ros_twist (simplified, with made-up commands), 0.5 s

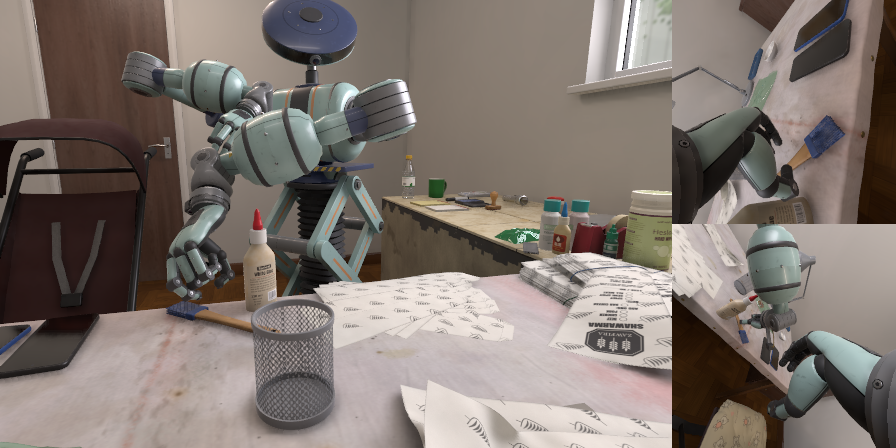R 409 2 230, 43 -30 -85, 80 56 20, 56, tips 15 11 124, 24 82 126, 6 82 126, -10 40 66. L 633 216 40, -7 43 -90, -99 -14 1, 21, tips 17 -22 106, 17 -72 108, 6 -43 74, -10 -41 66. Camera 1001 667 260, -83 -51 -20, -52 85 -1

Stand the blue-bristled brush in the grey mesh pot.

right_twist: {linear: {x: 0.000, y: 0.000, z: 0.000}, angular: {x: 0.00, y: 0.00, z: 0.00}}
right_gripper: {position: 0.056}
right_thumb: {thumb_x: 0.000, thumb_y: 0.000, thumb_z: 0.000}
right_index: {index_x: 0.000, index_y: 0.000, index_z: 0.000}
right_middle: {middle_x: 0.000, middle_y: 0.000, middle_z: 0.000}
right_ring: {ring_x: 0.000, ring_y: 0.000, ring_z: 0.000}
left_twist: {linear: {x: 0.002, y: 0.002, z: -0.025}, angular: {x: 0.00, y: 0.00, z: -0.03}}
left_gripper: {position: 0.020}
left_thumb: {thumb_x: 0.000, thumb_y: 0.000, thumb_z: 0.000}
left_index: {index_x: 0.000, index_y: 0.000, index_z: 0.000}
left_middle: {middle_x: 0.000, middle_y: 0.000, middle_z: 0.000}
left_ring: {ring_x: 0.000, ring_y: 0.000, ring_z: 0.000}
